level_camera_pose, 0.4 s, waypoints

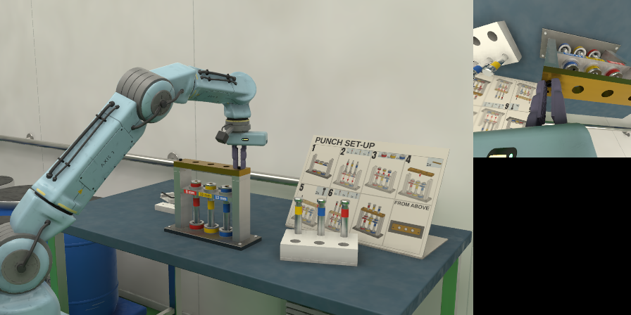R 2 272 1368, 0 100 1, -98 0 22, 8. Base. Camera 497, 0 18 98, 100 0 0
R501568592500600501402500522008 B500500500

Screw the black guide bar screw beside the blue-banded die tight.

R501568593500600500452500588000
